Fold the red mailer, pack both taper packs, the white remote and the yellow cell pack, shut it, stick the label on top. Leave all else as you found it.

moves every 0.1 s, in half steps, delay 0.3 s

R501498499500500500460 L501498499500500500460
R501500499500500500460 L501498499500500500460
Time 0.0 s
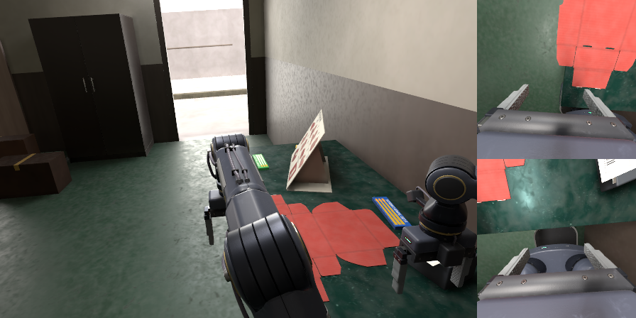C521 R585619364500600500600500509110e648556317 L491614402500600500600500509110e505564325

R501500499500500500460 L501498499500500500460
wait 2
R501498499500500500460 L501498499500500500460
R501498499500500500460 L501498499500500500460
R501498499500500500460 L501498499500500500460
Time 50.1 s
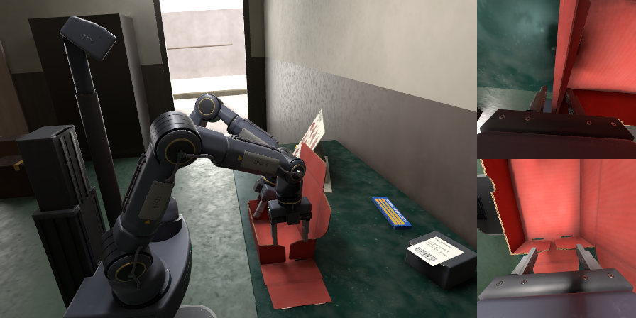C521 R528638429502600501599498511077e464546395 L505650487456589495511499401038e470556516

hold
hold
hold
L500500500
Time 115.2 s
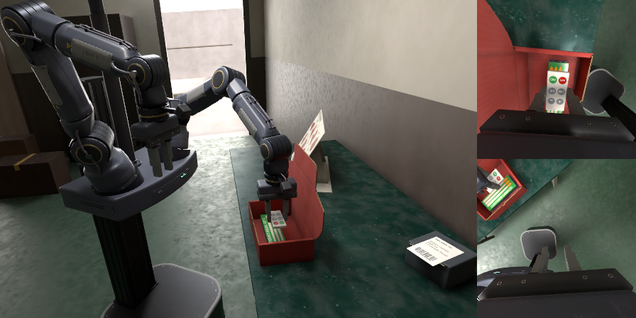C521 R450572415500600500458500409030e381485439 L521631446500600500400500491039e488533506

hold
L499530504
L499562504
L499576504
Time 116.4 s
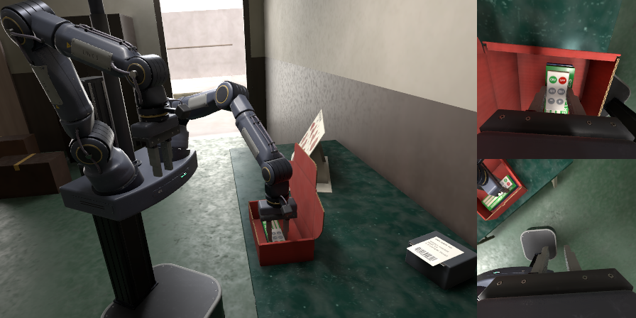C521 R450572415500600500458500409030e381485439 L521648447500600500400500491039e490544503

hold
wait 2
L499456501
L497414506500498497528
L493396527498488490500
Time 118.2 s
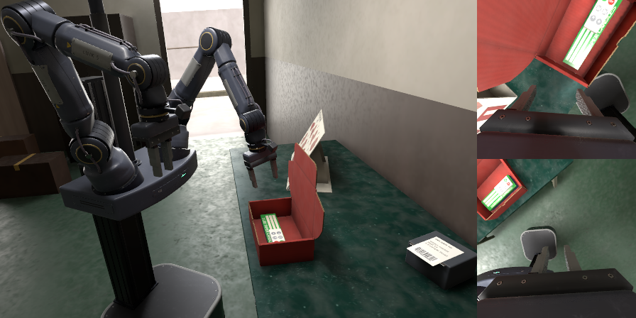C521 R450572415500600500458500409030e381485439 L517623500517599500415514450080e478502533

L513502633500478503500
L519502633499478504500
L522502633499476504500
L526504631499476504500
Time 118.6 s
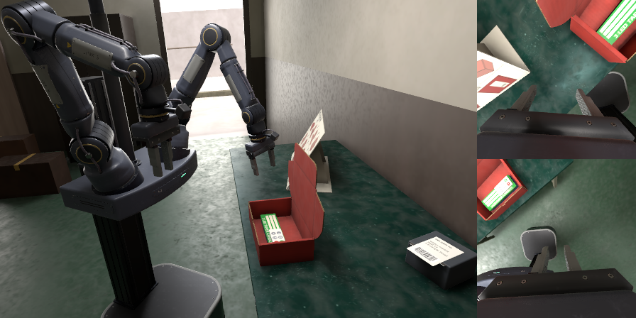C521 R450572415500600500458500409030e381485439 L519623528515599502423513437080e477498548

L530504630499478504500
L535502631497478506500
L536502624497478506500
L540502625499476504500
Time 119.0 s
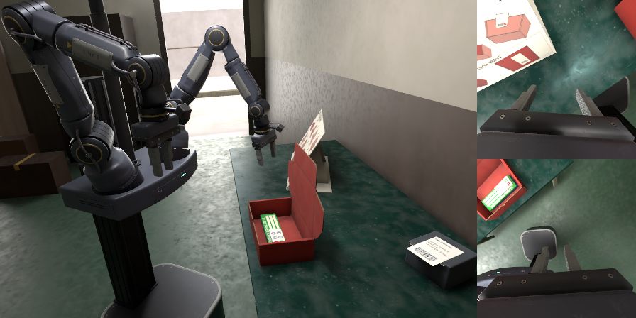C521 R450572415500600500458500409030e381485439 L524624555512599503434510425080e478499564

L543502625499476504500
L544500624497476506500
L544500624497476506500
L544500621499478504500
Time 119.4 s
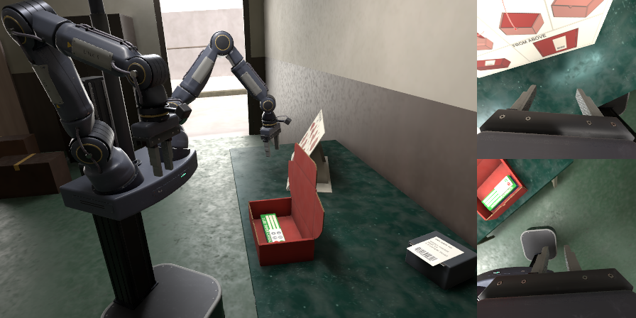C521 R450572415500600500458500409030e381485439 L533625580508600503447506416080e480504578

L544502621499478504500
L543502622497478503500
L539502621499480501500
L531502608499482501500
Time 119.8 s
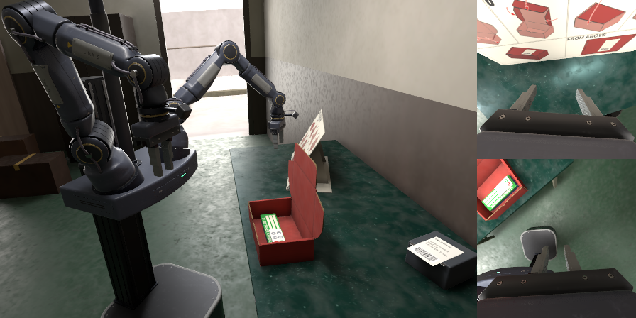C521 R450572415500600500458500409030e381485439 L543625606503600501461502408080e484513588

L524502590500484500500
L512500554
hold
hold
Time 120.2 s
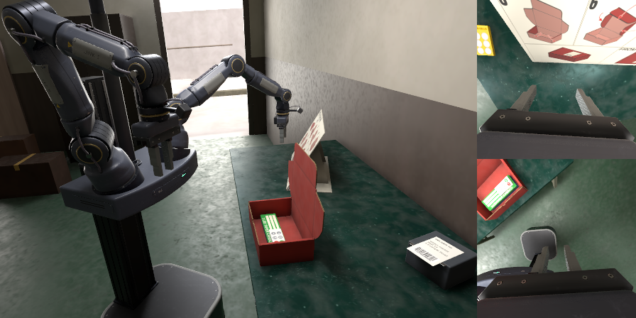C521 R450572415500600500458500409030e381485439 L551626629500600499475499403080e490527596

hold
L499498499500500500500
hold
B501503500
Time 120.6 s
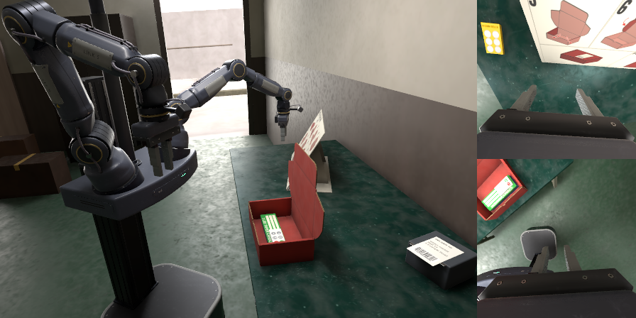C521 R450572415500600500458500409030e381485439 L552627633501600500477500403080e491532599

B503513500
B507527500
L501502504 B510540500
B513551500
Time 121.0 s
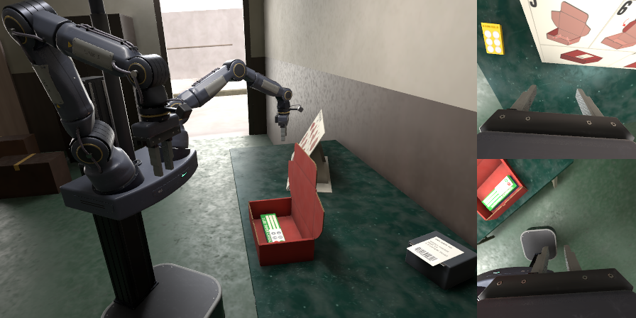C521 R450572415500600500458500409030e381485439 L552626634501600500477500403080e491532599

B515558500
B516563500
B516562501
B515558501
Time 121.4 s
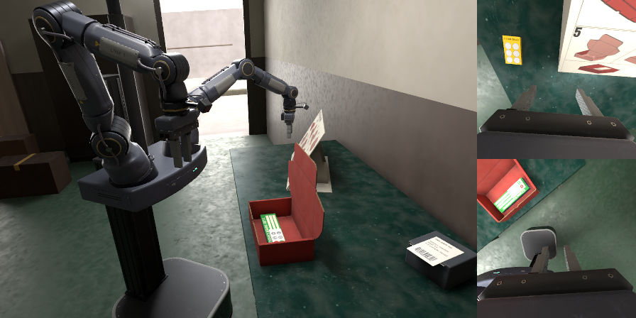C521 R462572429500600500458500409030e391485451 L564626647501600500477500403080e501532611

B512549500
B510541500
B507527500
B504513500
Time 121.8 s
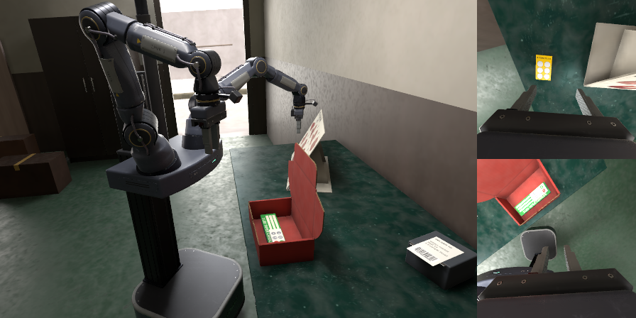C521 R478572449500600500458500409030e407485470 L580627668500600500477500403080e517532631

hold
hold
hold
hold
